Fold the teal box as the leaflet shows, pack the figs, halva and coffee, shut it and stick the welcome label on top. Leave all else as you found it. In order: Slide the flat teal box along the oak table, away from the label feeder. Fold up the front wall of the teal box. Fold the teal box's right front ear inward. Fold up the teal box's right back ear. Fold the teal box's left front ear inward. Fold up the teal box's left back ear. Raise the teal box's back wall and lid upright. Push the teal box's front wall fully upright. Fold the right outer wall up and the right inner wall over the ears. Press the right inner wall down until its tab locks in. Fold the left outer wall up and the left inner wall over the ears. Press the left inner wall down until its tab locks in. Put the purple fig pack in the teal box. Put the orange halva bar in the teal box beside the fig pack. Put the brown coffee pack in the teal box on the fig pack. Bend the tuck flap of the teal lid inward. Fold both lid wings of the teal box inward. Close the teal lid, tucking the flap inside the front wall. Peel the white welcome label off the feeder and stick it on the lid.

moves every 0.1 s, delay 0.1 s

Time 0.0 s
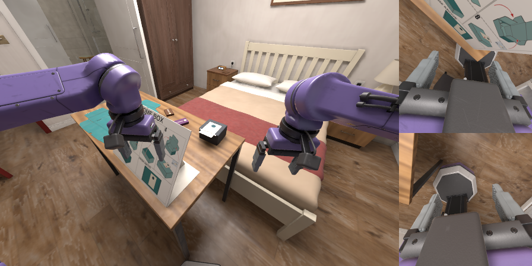C540 R555582307500600500600500491094e617535251 L462577314500600500600500491094e393530267 E505540

hold
R500498500 L500498500
R500495500e500495500 L500495500e500495500
R500489500e500489500 L500489500e500489500
R500482500e500482500 L500482500e500482500
R500477499e500477500 L500477500e500477500
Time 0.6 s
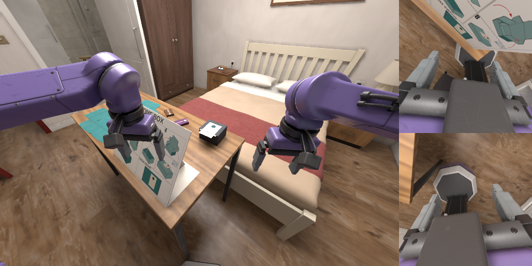C540 R555582307500600500600500491094e617535251 L462577314500600500600500491094e393530266 E505540

R500471499e499473499 L500471500e501474499
R500469500e499472499 L500469500e501473499
R500471500e499473500 L500471499e501474499
R500474500e500474500 L500474500e500475500
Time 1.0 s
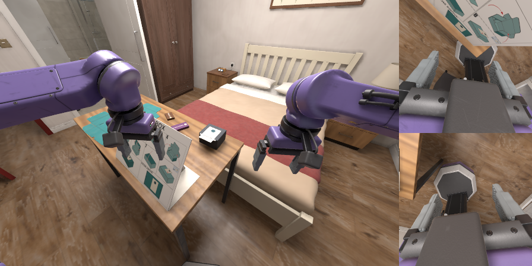C540 R555581306500600500600500491094e617535251 L462576315500600500600500490094e393530266 E505540

R500475500e500475500 L500475500e500475500
R500476500e500475500 L500476500e500475500
R500475500e500475500 L500475500e500475500
R500474500e500475500 L500474500e500475500
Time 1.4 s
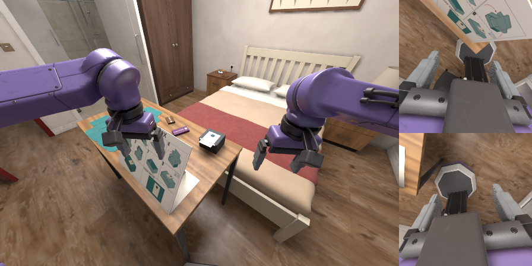C540 R555581306500600500600500491094e617534251 L462575315500600500600500490094e393530266 E505540

R500475500e500475500 L500475500e500475500
R500476500e500475500 L500476500e500475500
R500476500e500475500 L500476500e500475500
R500475500e500475500 L500475500e500475500
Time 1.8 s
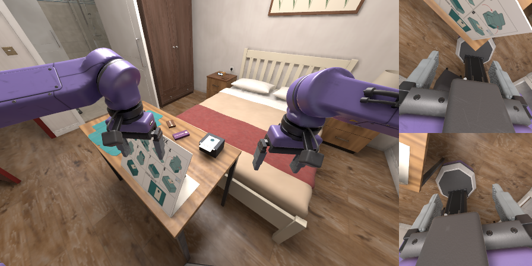C540 R555581307500600500600500491094e617534251 L462575315500600500600500490094e393530266 E505540

R500476500e500476501 L500476500e500475500
R500476500e500476501 L500476499e499476500
R500475500e500475500 L500475499e500475500
R500474500e500474500 L500474500e500475500
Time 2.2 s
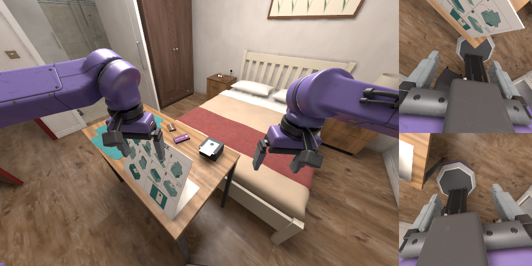C540 R555581307500600500600500491094e617535251 L462576315500600500600500490094e393530266 E505540

R500474500e500474500 L500474500e500474500
R500474500e500474500 L500474500e500474500
R500475500e500475500 L500475500e500475500
R500478500e501477501 L500478500e499476501
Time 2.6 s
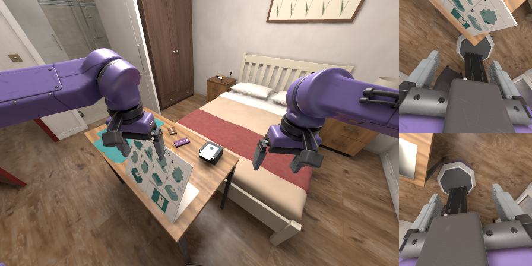C540 R555581307500600500600500491094e617535251 L462575314500600500600500491094e393530266 E505540

R500484500e502480501 L500484500e498479501
R500490500e502487501 L500490500e498486501
hold
hold
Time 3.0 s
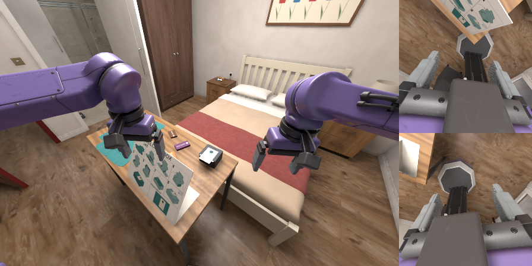C540 R555582307500600500600500491094e617535251 L462577315500600500600500491094e393530267 E505540

hold
E502500
E514499
E539498
E570496
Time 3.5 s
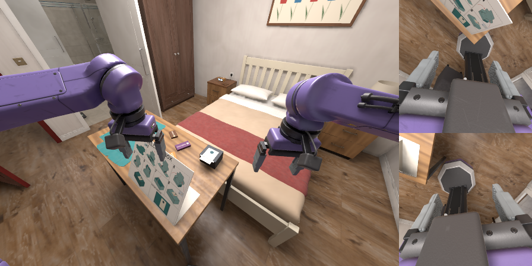C540 R556582306500600500599500489094e618535249 L463577315500600500599500489094e393530268 E506540

E602494
E628492
E646491
E655490
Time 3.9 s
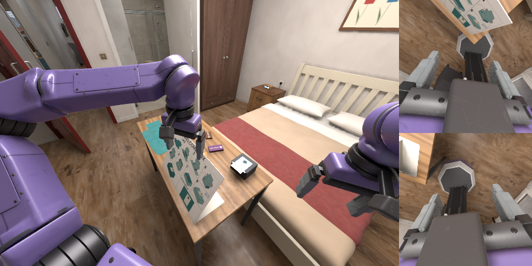C538 R581583280500600500589500454094e617536205 L497578323500600500589500453094e416531305 E528539

E655491
E645491
E625492
E597494
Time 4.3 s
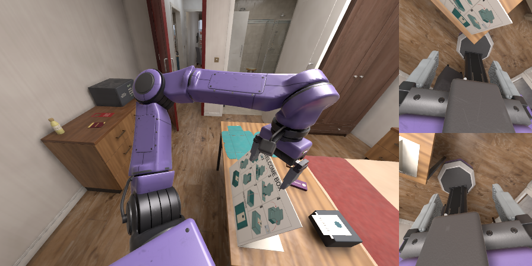C536 R596584220500600500541500409094e579537138 L556579305500600500541500409094e481532341 E565536

E563496
hold
hold
hold
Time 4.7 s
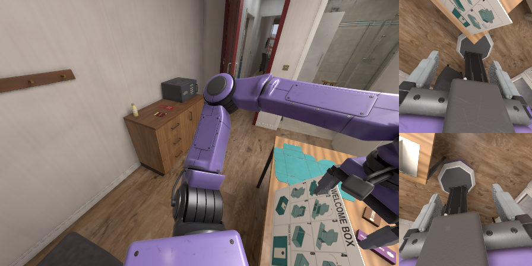C535 R588584189500600500508500400094e544537118 L579579282500600500508500400094e520532341 E585535

hold
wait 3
E493502
E473506
E444511
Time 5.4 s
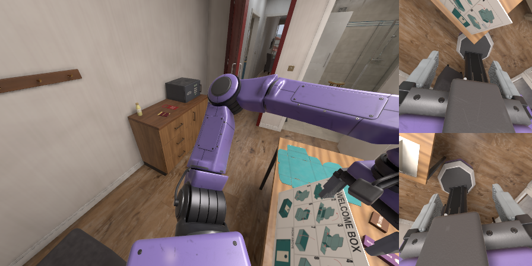C535 R588584188500600500507500400094e543537117 L580579281500600500507500400094e521532341 E586535

E412517
E384523
E361528
E346531
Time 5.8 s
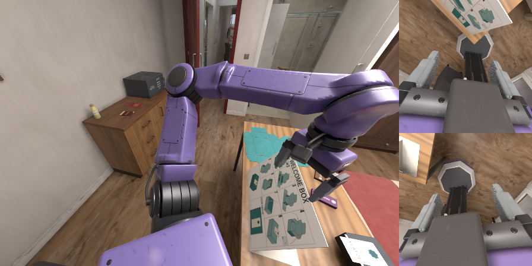C538 R596583217500600500538500408094e576536136 L559578304500600500538500407094e485531342 E568539

E340532
E344531
E356528
E377524
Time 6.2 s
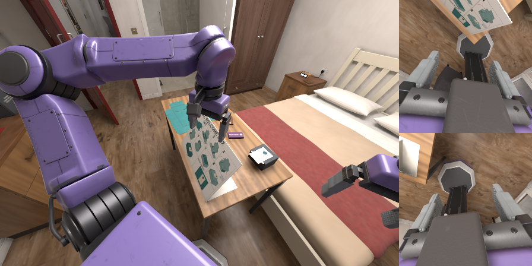C546 R582580280500600500587500451094e617533204 L500575324500600500587500451094e418528308 E529546

E405519
E438512
hold
hold
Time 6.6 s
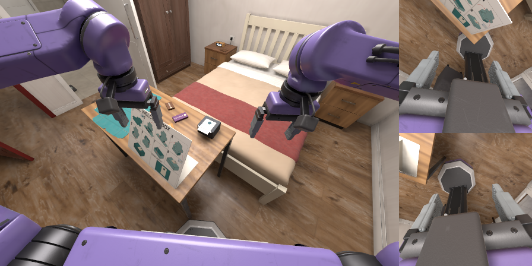C551 R551578311500600500600500495094e616531259 L458573315500600500600500495094e391526264 E503552

hold
hold
hold
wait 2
B500500502
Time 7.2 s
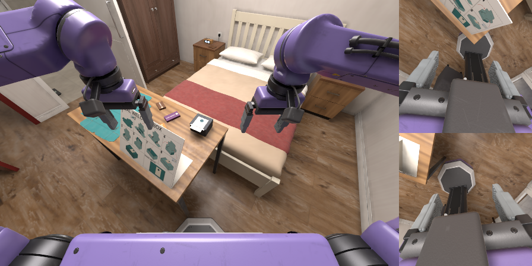C552 R547578314500600500600500500094e615531264 L454573313500600500600500500094e390526259 E500552

B499500506
B498500513
B497500520
L499500499 B496500527
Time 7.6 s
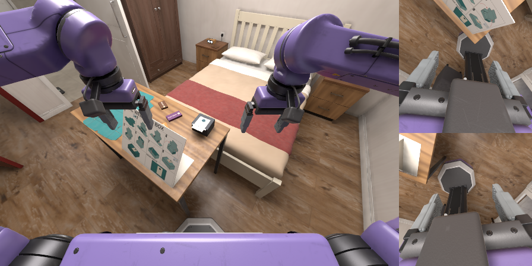C552 R547578314500600500600500500094e615531263 L454573313500600500600500500094e390526260 E500552

B494500533
R499500500 L499500499 B493500539
B493500544
R499500499 B492500550
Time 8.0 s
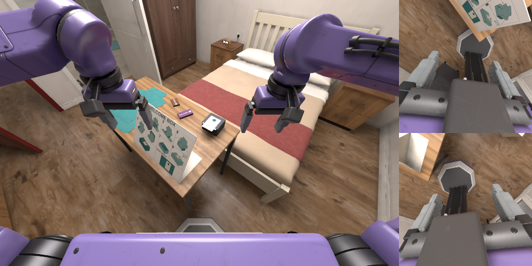C552 R547578314500600500600500500094e615531263 L454573313500600500600500500094e390526261 E500552

R499500500 L499500500 B491500555
B490499560
B490499565
B489499569
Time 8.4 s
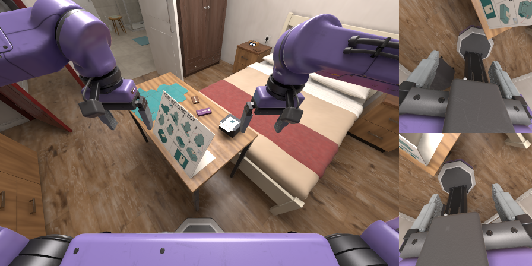C552 R547578314500600500600500500094e616531262 L453573313500600500600500500094e391526262 E500552

B488499572
B487499575
B487499578
B487499581
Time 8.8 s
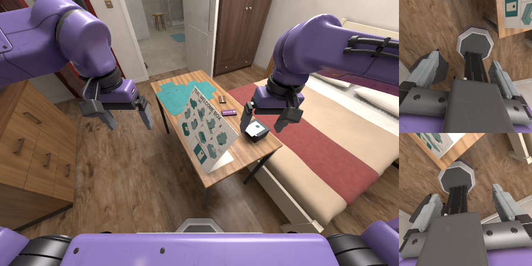C552 R547578314500600500600500500094e616531262 L453573313500600500600500500094e391526262 E500552

B487499583
R499500500 B486499584
B486499585
B486499585
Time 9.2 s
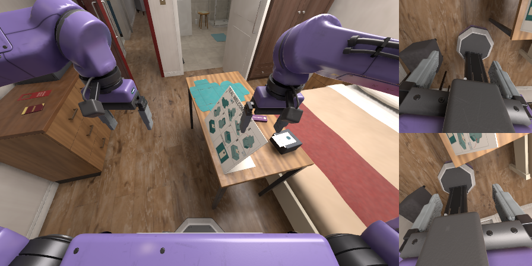C552 R547578314500600500600500500094e616531261 L453573313500600500600500500094e391526263 E500552

B486499585
L500500499 B486499585
B486499584
B487499582
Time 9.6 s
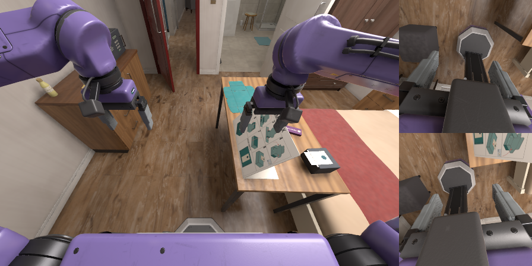C552 R547578314500600500600500500094e616531262 L453573313500600500600500500094e391526263 E500552

B487499580
B487499577
B488499574
B489499570
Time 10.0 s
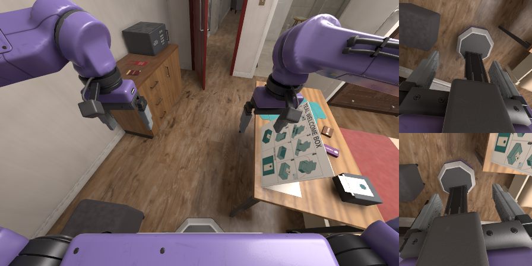C552 R547578314500600500600500500094e616531262 L453573313500600500600500500094e391526262 E500552

R501500500 B489499566
B490499562
B491499557
B491499552
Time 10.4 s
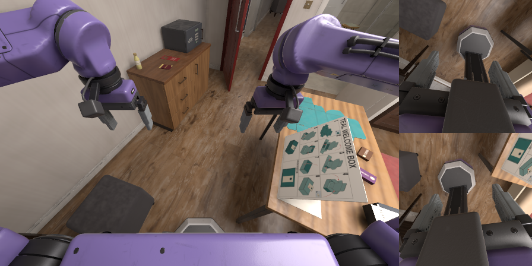C552 R547578314500600500600500500094e616531263 L453573313500600500600500500094e391526261 E500552

R501500500 L501500501 B492499546
B493499541
B494499535
R501500500 B495499529
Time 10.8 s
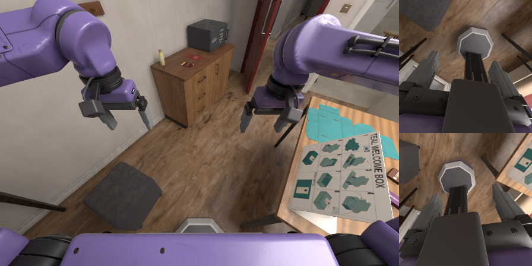C552 R547578314500600500600500500094e615531263 L453573313500600500600500500094e390526261 E500552

B497499523
B498499517
R501500500 L501500501 B499499510
hold
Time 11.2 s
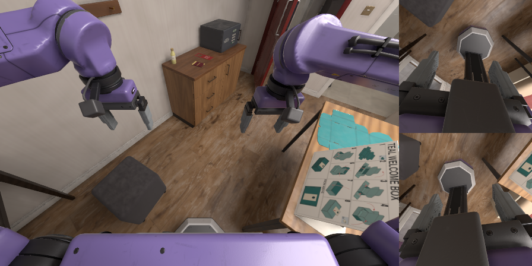C552 R547578314500600500600500500094e615531264 L453573313500600500600500500094e390526259 E500552

B502499500
B505499498
B509499496
B514499495
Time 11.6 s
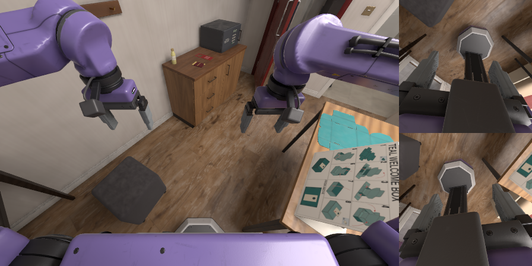C552 R547578314500600500600500500094e615531265 L454573313500600500600500500094e390526259 E500552

B518499495
B521500495
B524500494
B528500491
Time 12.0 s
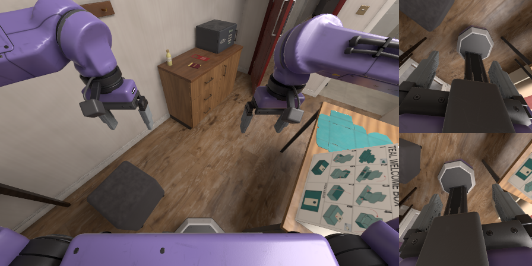C552 R547578314500600500600500500094e615531263 L454573313500600500600500500094e390526257 E500552

B532499489
L501500501 B535499488
R501501502 B538500487
B542500487
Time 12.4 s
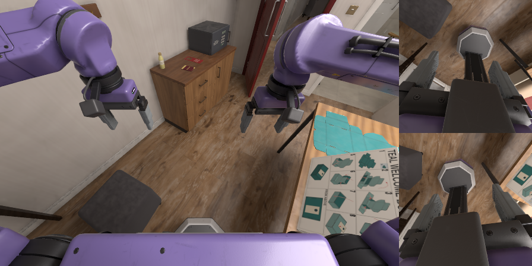C552 R547578314500600500600500500094e615531263 L454573313500600500600500500094e390526256 E500552

B545499483
B548499480
B551499481
B554499480
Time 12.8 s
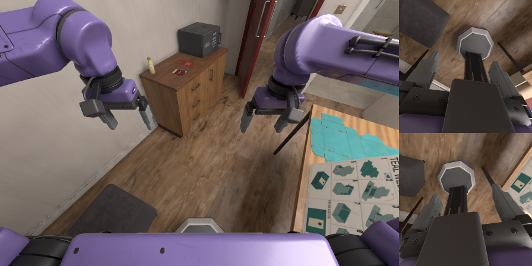C552 R547578314500600500600500500094e615531263 L454573313500600500600500500094e390526256 E500552

B556499478
B559499476
B561499475
R501500500 B563499473
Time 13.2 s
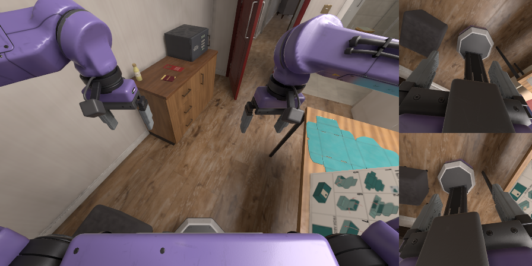C552 R547578314500600500600500500094e615531262 L454573313500600500600500500094e390526255 E500552

L501500501 B565499472
B568499471
B570499470
B571498468
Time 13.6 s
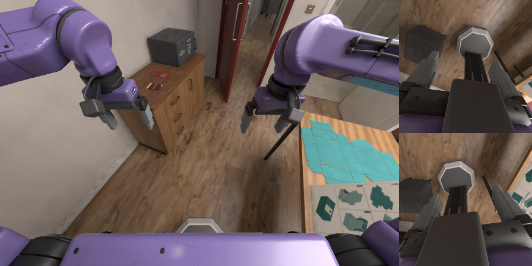C552 R548578314500600500600500500094e615531262 L454573313500600500600500500094e390526254 E500552

B572498467
B573498468
B574498468
B575498467
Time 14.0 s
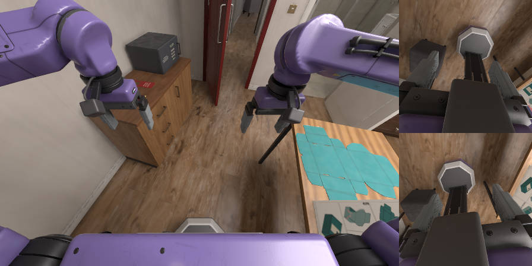C552 R548578314500600500600500500094e614531262 L454573313500600500600500500094e390526253 E500552

B576498467
B576498467
B576497466
B576497466
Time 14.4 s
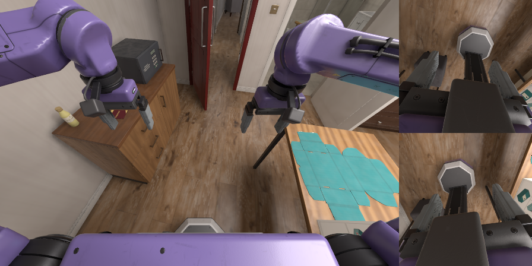C552 R548578314500600500600500500094e615531261 L454573313500600500600500500094e390526253 E500552

B577498467
B576498469
B576498467
B575497467
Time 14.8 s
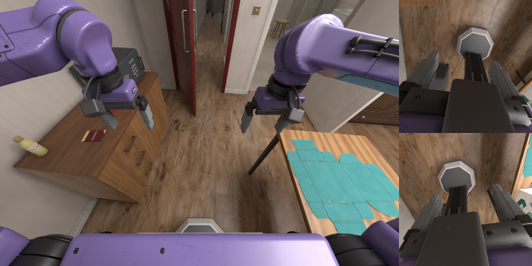C552 R548578314500600500600500500094e614531261 L454573313500600500600500500094e390526253 E500552

B574497468
B572498469
B571498471
B570498470
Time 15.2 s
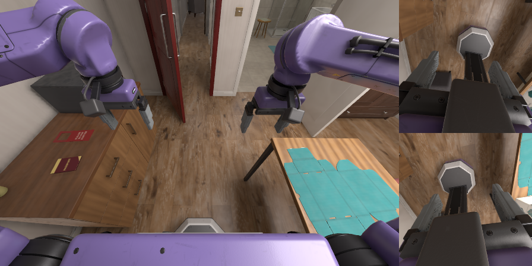C552 R547578313500600500600500500094e614531261 L454573313500600500600500500094e389526254 E500552

B569498470
B567498471
B565498472
B563498473
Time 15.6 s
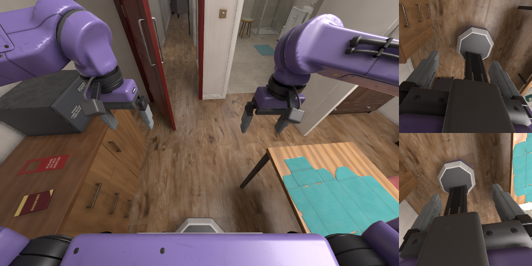C552 R548578313500600500600500500094e615531261 L454573313500600500600500500094e390526254 E500552

B560498474
B558498475
B555498477
B552498479
